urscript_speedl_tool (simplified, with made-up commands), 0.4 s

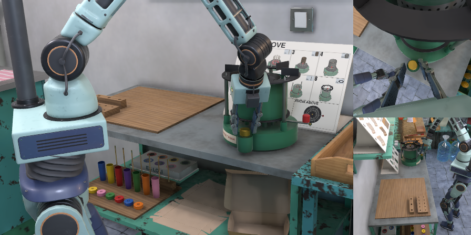R 175 459 1276, -3 88 48, 100 0 6, 42. Base. Camera 1408, -2 31 95, 100 5 0

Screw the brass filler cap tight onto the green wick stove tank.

speedl(in_tool([0.002, 0.010, 0.001, 0.48, 0.00, -0.86]), a=5)
rq_move(177)
set_base([0.000, 0.000, 0.000])
